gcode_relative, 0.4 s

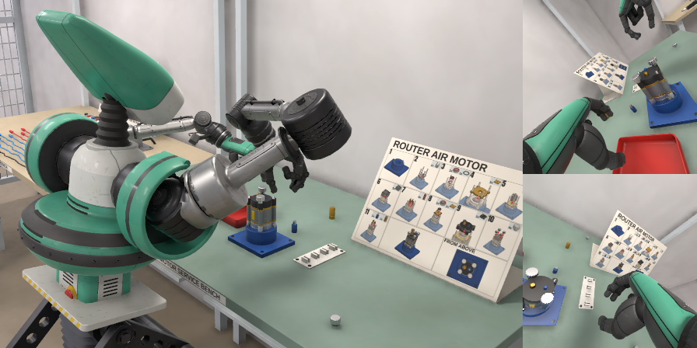R 429 -119 210, 0 0 -100, 91 -42 0, 34, tips 15 22 124, 24 71 126, 7 71 125, -10 40 66, -21 39 60. L 567 145 121, 15 -31 -94, -37 86 -34, 68, tips 15 -5 125, 24 -88 125, 6 -88 125, -10 -40 66, -22 -39 60. Base. Camera -512 -1039 722, 64 68 -34, 73 -68 1

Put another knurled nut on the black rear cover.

T1 G91 G1 X-13.8 Y-47.7 Z-8.3 A0.2 B0.4 C32.0 S34.1
T2 G91 G1 X0.0 Y0.0 Z0.0 A0.0 B0.0 C0.0 S68.2
